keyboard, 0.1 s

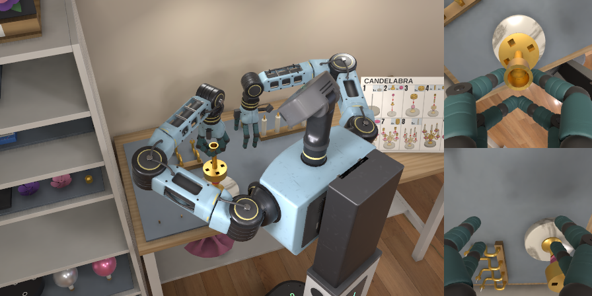R 58 1107 1262, -10 99 -3, 28 0 -96, 88, tips 19 -52 131, 19 52 132, -19 51 131, -19 -52 132. L -57 1028 1100, -1 100 1, 98 1 -19, 22, tips 18 20 130, 19 -19 131, -19 -5 125, -19 5 125. Base. Camera 1285, -2 68 73, 100 3 0

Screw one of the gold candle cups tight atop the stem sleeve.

L> a3 w3 e12 x14
